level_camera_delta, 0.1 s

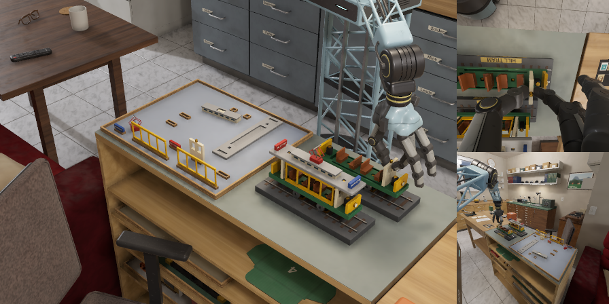R 403 963 1328, 4 100 -3, 71 -5 -70, 5, tips 0 -19 175, 30 94 176, 0 9 178, -30 95 176. Camera 1957, -1 57 82, 100 2 0

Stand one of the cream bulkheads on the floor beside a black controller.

R500500500500500500503t500499500i500502499m500503500r500502499
